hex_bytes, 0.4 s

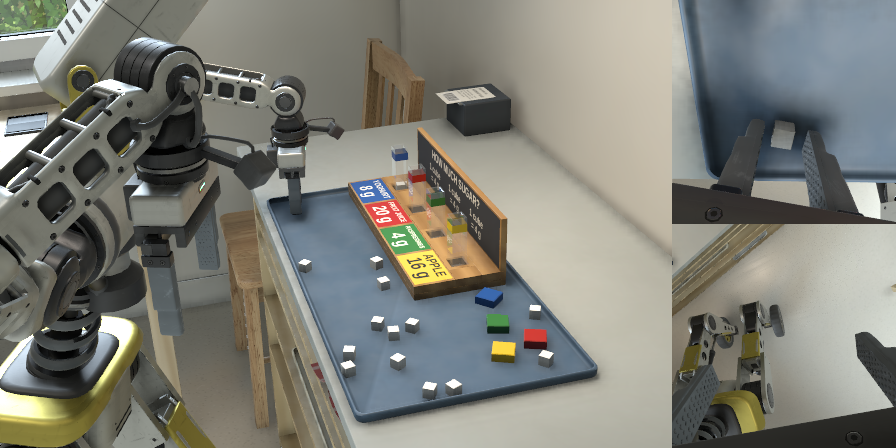R -164 447 777, 0 100 0, -16 0 -99, 110. L -118 746 1595, 0 100 0, 2 0 -100, 32. Base. Camera 1624, -3 45 89, 100 6 0

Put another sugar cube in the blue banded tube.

8008008008008008000007FC801804800800800E3A800800800
